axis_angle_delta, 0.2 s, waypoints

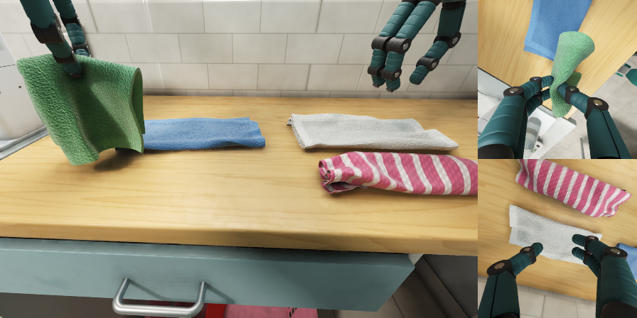R 514 -243 1004, 6 0 -100, -33 94 -2, 45, tips 0 -31 145, 12 31 147, -12 31 147. L 486 216 1027, 13 5 -99, -89 -44 -14, 4, tips 0 9 146, 12 -13 147, -12 -13 147. Base. Head 0 33. Camera 197 0 1064, 84 0 -54, 0 -100 0

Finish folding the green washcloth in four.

right position: 0.0 0.0 0.0; thumb: 0.0 0.0 0.0; index: 0.0 0.0 0.0; middle: 0.0 0.0 0.0
left position: 0.9 2.0 0.1; rotation: 0.12 -0.06 -0.99 8.6; gripper: 0.0; thumb: 0.0 -1.3 -0.6; index: 0.0 1.1 -0.4; middle: 0.0 1.0 -0.4
